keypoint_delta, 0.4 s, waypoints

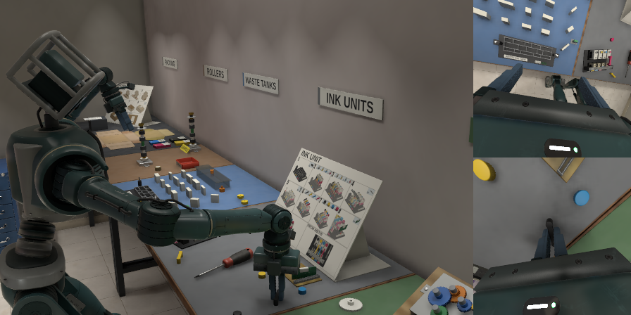R 77 686 1158, 0 100 0, 96 0 -26, 9. L -426 384 1885, 36 93 -1, 37 -16 -91, 110. Base. Camera 703, -1 27 96, 100 4 0

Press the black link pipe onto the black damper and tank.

R499483500509500500492500505 L500500500500500500500499500 B500500500
